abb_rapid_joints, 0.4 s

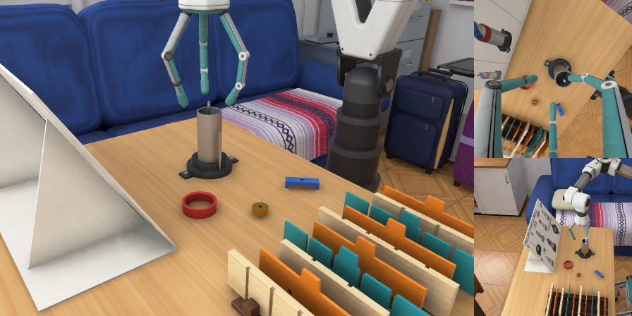R joints 108 25 -102 92 -77 84 69, 512 -7 161, -1 0 -100, -100 8 1, 75, tips 0 -44 199, 38 22 199, -38 22 199. Torso joints 317. Camera 946 563 391, -60 -67 -44, -75 66 2
MoveAbsJ [107.7,25.3,-102.3,92.0,-77.1,83.9,69.1], vmax, fine, tool0;
g_MoveTo 75.1;
Set_thumb [0.0,-44.4,199.5];
Set_index [38.1,21.8,199.2];
Set_middle [-37.7,21.7,199.0];
Set_torso [316.5];

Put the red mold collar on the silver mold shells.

MoveAbsJ [102.1,11.5,-103.8,70.9,-78.1,81.8,62.1], vmax, fine, tool0;
g_MoveTo 75.2;
Set_thumb [0.0,-44.2,199.9];
Set_index [38.7,21.7,199.2];
Set_middle [-38.0,21.9,199.0];
Set_torso [320.2];
